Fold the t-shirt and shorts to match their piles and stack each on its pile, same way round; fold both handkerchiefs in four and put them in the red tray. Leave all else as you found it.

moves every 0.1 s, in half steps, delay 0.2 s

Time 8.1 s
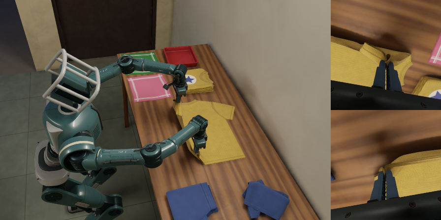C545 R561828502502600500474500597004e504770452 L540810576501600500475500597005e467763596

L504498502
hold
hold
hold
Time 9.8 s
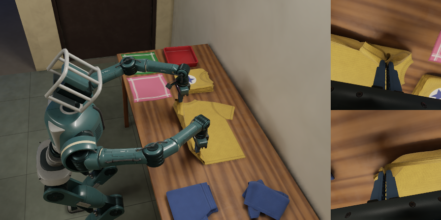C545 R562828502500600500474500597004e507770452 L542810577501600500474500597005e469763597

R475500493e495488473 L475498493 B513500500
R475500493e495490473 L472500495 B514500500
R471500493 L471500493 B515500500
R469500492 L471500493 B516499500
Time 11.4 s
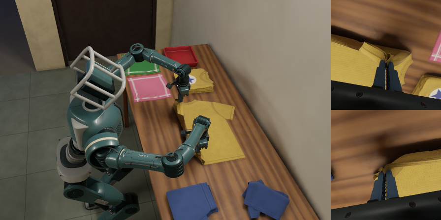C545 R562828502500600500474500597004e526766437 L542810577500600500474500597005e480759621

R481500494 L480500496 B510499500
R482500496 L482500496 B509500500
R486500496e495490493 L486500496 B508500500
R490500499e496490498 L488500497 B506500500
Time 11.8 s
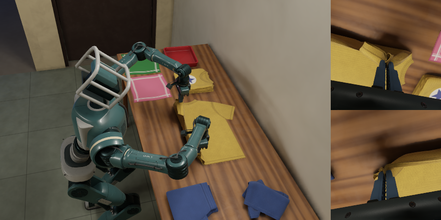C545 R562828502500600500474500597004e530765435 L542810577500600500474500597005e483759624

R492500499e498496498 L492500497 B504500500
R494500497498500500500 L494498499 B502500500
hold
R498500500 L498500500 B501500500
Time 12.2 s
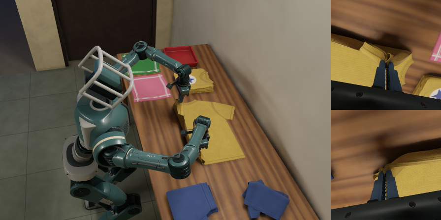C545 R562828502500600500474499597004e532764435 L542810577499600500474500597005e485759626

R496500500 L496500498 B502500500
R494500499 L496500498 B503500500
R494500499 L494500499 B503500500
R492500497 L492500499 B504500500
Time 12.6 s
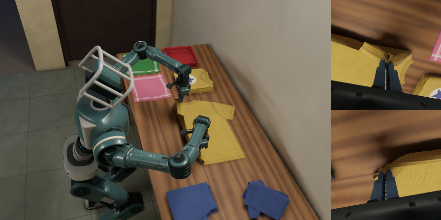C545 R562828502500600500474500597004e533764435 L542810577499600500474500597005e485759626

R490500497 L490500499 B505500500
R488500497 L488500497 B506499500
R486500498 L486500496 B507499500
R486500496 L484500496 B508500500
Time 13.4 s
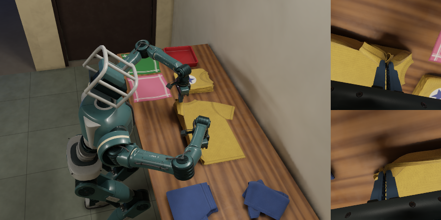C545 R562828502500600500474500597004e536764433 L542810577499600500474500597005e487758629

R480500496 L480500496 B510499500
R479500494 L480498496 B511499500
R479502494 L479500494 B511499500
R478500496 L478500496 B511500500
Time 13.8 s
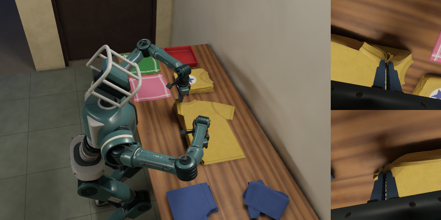C545 R562828502500600500474500597004e540764432 L542810577499600500474500597005e490758632

R478500496 L478500496 B511500500
R478500496 L478498496 B511500500
R480502496 L480500496e489492505 B511499500
R478500496 L480500496 B511499500
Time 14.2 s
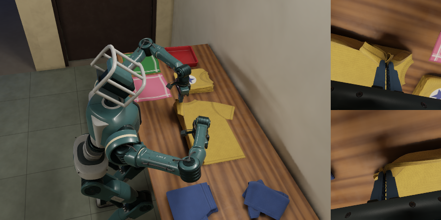C545 R562828502500600500474500597004e543764431 L542810577499600500474500597005e492758634

R481500494 L481500494 B511500500
R481500494 L481500494 B510500499
R482500496 L480500496 B509500500
R482500496 L480500496500500498500 B509500500
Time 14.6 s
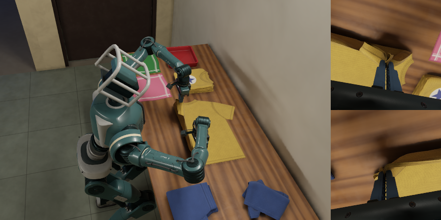C545 R562828502500600500474500597004e546764430 L543810577499600500474500597005e495757636

R482500496 L482500496 B509500500
R484500496 L486500496 B508499500
R486500496 L486500496 B507499500
R488500497e496492498 L486500496 B506500500
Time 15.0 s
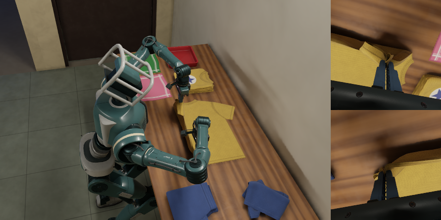C545 R562828502500600500474500597004e549764429 L542810577500600500474500597005e497757638

R490500499 L488500499 B506500500
R490500499 L490500499 B505500500
R492500497 L494500497 B504500500
R494500497 L494500497 B503500500
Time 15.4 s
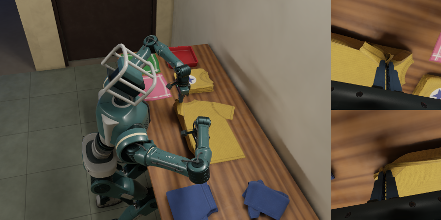C545 R562828502500600500474500597004e552763429 L542810577500600500474500597005e499757640

R496500500
R498500500 L498500500 B501500500
hold
hold
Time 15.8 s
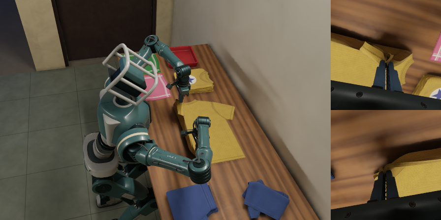C545 R562828502500600500474500597004e552763429 L542810577500600500474500597005e500757640

hold
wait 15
R504500500500500504500 L508500503500500504500
R508500503499500506500 L517502506497500506500
R514502504497500512500 L531504510497500512500
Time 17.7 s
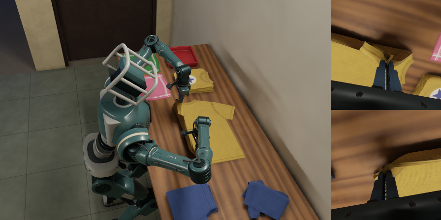C545 R562828502500600500474500597004e552763429 L542810577500600500474500597005e500757640

R515504506494500515500 L539506510496500516500
R519504506496500518500 L545510513496500520500
R519504506496500520500 L547514513494500519500
R519506506496500520500 L547516513494500519500
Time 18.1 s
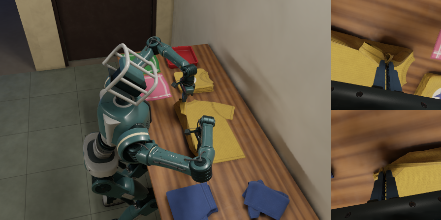C545 R565829503492600498474500597004e554763432 L548811579492600498474500597005e504759638

R519508506494500519500 L545516513496500520500
R519510506494500519500 L543520511496500520500
R517512506496500520500 L543526511496500520500
R518514504496500522500 L541532513494500519500
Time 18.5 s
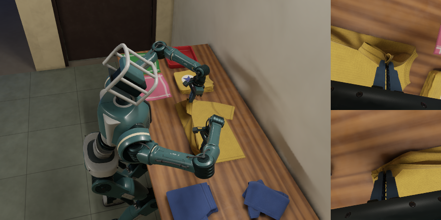C545 R569830504478597494474500597004e558766437 L558814582477597494474500597005e512763633

R518516504494500521500 L537534510494500521500
R515516506494500521500 L533536510496500522500
R515514506494500521500 L531540508496500522500
R516514504496500522500 L527544507496500522500
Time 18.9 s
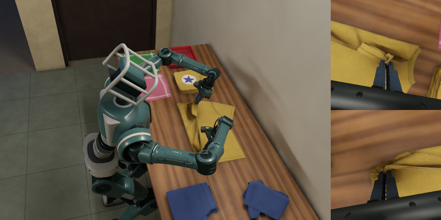C545 R573833505463592490474500597004e561769444 L567820584463592490474501597005e520769625

R514516502496500520500e512516538 L525548507496500522500
R512514501494500517500 L521546506496500518500
R510510501494500515500 L515542506496500516500
R506508501497500512500 L508532503497500512500
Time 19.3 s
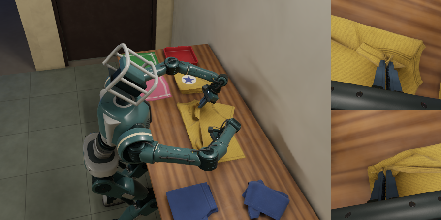C545 R576836506449585487474499597004e564774452 L573829585448584486474500597005e529777613

R504506500499500508500 L506520501497500508500
hold
hold
hold
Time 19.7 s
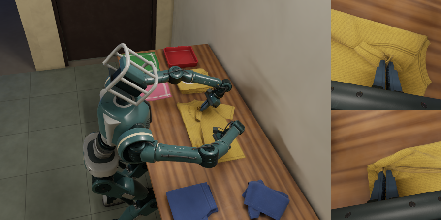C545 R578838506441579485474500597004e565776458 L575836586440579484474500597005e533783602

hold
hold
R496494498e500500498 L494486499502500498500e494476521
R492486495500500496500e498488486 L484472496502500496500e485460541
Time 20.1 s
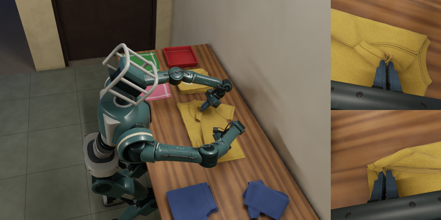C545 R578838506441579485474500597004e565777458 L575836586440579484474500597005e534783601

R487480492501500494500 L473458493503500494500e475448558
R481478492501500492500 L465452490501500492500
R477480491503500492500 L459450487501500492500
R475484491503500492500 L455454487501500492500
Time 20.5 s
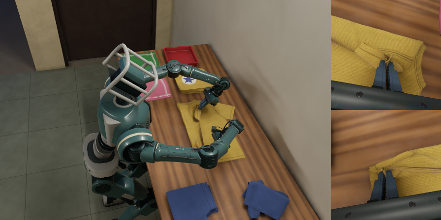C545 R575835505444581485474500597004e564774453 L570829585444581485475500597005e529773612

R473490489503500494500 L451460485501500492500
R471492489501500494500 L449464484501500492500
R469494489501500494500 L445470484503500494500
R467496488501500494500 L443474484503500494500e464468534
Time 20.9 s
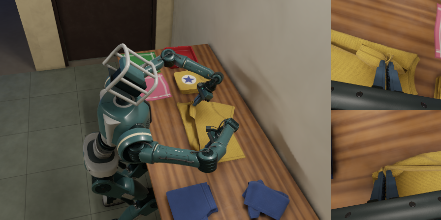C545 R570832503448584486474500597004e562771448 L561821582448584486475500597005e523766620

R473498491502500496500 L453482487500500496500e471474525
R481500494 L469490490
R494504497500500502500 L492508497498500504500
R506506501497500506500 L512520503497500508500
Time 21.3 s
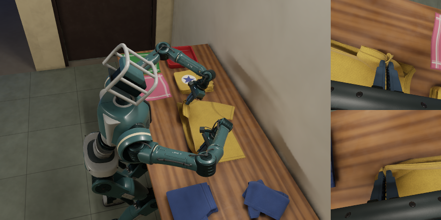C545 R564831501451586487474500597004e560770442 L551816579452587487475500597005e515760628

R514512502497500512500 L525534507497500512500
R516514504496500514500 L531542508496500514500
R516514504496500516500 L531548508496500516500
R516516502496500514500 L531546508496500514500
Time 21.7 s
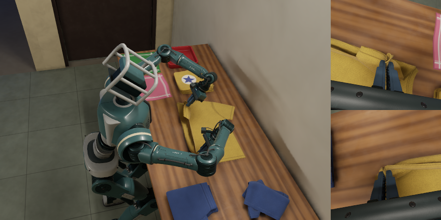C545 R565833501446583486474500597004e561771443 L554821580447583486474500597005e518763626

R514518502496500514500 L529546507496500514500
R512516503496500514500 L527544507498500514500
R512516503497500512500 L523544507499500512500
R512516501497500510500 L522540504497500512500
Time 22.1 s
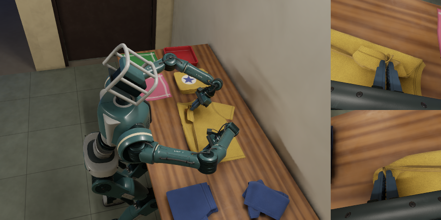C545 R569837501437576484474500597004e564776450 L561832581437576483474500597005e526775617

R508514501497500510500 L518532504497500510500
R504510502 L512522503499500506500
Re501496508
R500502500500500500500 L502504500e501498494
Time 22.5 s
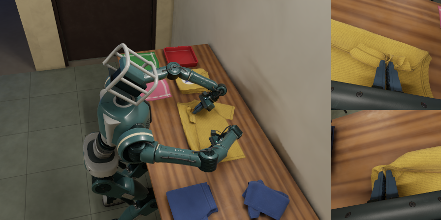C545 R571839502432571482475500597004e565779454 L564838582432571482474500597005e530781611

hold
hold
hold
hold
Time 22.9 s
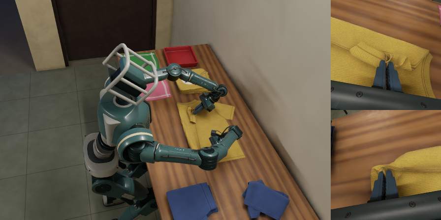C545 R570840502432571482475500597004e565778455 L565839582432571482474500597005e531782609

hold
R502498498500500498509 L504500500500500496509
R504500498500500496523 L508502503501500494522
R508500499503500494500 L515502506503500488500
R512502499503500492522 L523504509504500484519
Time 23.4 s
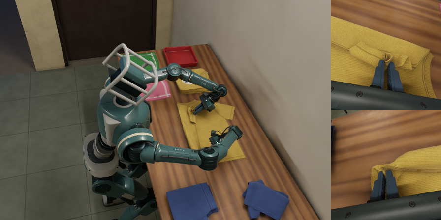C545 R571840502433572482475500597009e565778455 L565839582433572482474500597013e531782609

R521502496503500488500 L533504514506500479500
R527502497504500484512 L542504517507500473509
R530502497504500482500 L548504517508500469500
R532502500504500482500 L550504518508500469500
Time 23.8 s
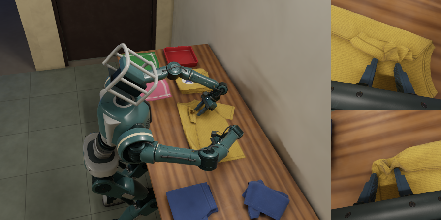C545 R574840501438577484475500597040e564777454 L571840585443581485474500597040e531780609

R532502502504500482500 L550504518510500469500
R530502503506500481500 L550502518510500469500
R530502505506500479500 L546502517508500469500
R531500508506500479503 L543500515508500469500
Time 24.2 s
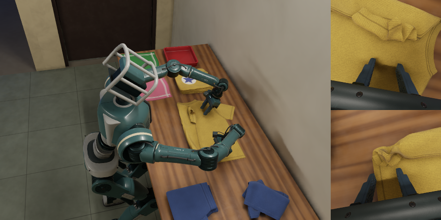C545 R581841501450585487475500597044e564775452 L583841589465593491474500597044e530776611

R533492510504500478500 L539494510508500469500
R533484510504500478500 L533486510509500471500e486468519
R533476508506500479500 L527476507507500473500
R531472508506500481500 L521468506507500477500
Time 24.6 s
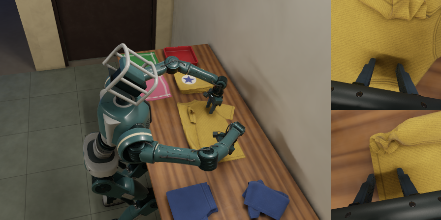C545 R588840503462592490474500597047e564773451 L590840591484599495474500597044e528773614

R523474507504500486500 L514474504504500484500
R515482506501500490500 L508482503503500490500
R508490503 L504492500
L502496500500500498500
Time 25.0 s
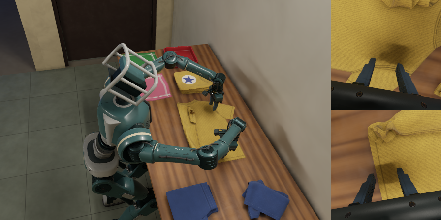C545 R593835504474596493474500597047e563769450 L594835592498600499474500597044e525767617

hold
hold
R498500500500498500500 L498498500500496500500
R496498498 L494496499500494500500
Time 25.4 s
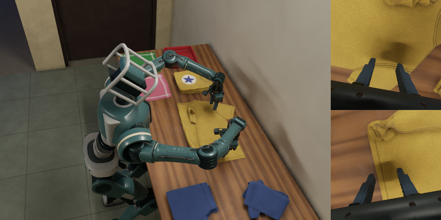C545 R594834505475597493475500597047e563769450 L595834592500600500474500597044e525766618

R494494497502496498500 L492492497500488500500
R492492497502494496497 L490488497500482500500
R488490497502492496500 L486486496500478500500
R487490494501492494500 L482484496500476500500
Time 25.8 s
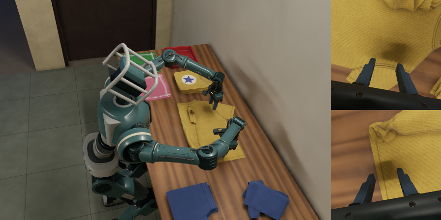C545 R593833504476597494472500596047e562768449 L594833592500600500468500595044e524765618

R487488494501490494500 L483482494500472500500
R485490494502490496500 L483484494500470500500
R485490494502490496500 L480484496500470500500
R485492494503490494500 L479486494500472500497
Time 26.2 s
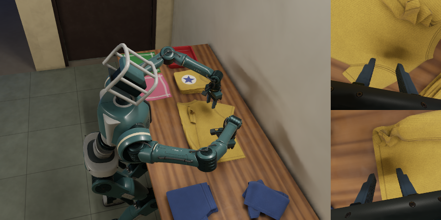C545 R590831503480598493466500594044e561767446 L590829591500600500451500587044e522762620

R484492496503490494497 L479488494500472500500e487478505
R484494496502490496500 L479490494500472500500
R485494494500490496500 L479490494500472500500
R485494494501490494500 L479494494500472502500
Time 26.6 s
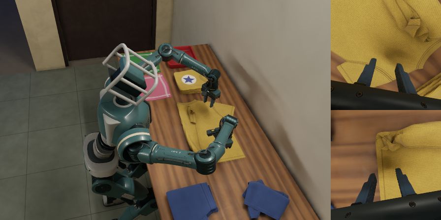C545 R586829502485599494458499591041e559765441 L585826590501600500432500573041e518757623

R485498494503490494500 L479496494500470500500
R485500494502490496500 L477498493500468500500
R483500494502488496497 L477498493500468500497
R482500496502488496500 L477500491498466500500
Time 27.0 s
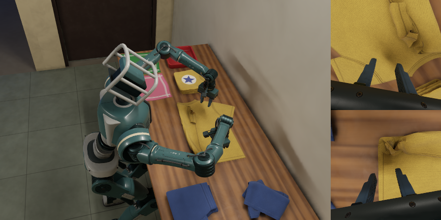C545 R584828501489599494452500588041e558765438 L581825588500600500419500558041e516755624

R482500496504488496500 L475500491500464500500
R482502496502488496500 L475500493500464500500
R483502494502490496500 L475500493500464500500e488482503
R483502494502490496497 L475502493500464500500e488480501
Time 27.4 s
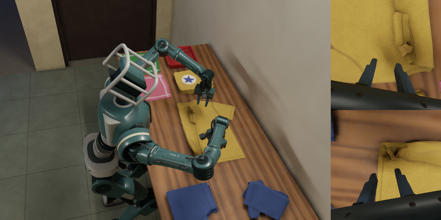C545 R580828500492600496445499583038e556765435 L576825587500600500407500536038e514752626

R483500494504488496500 L473502491500464500500
R483502494502488496500 L473502491500464500500
R485502494502488496500 L473502491500466500500
R485504494502490496500e490494485 L473502491498468500500
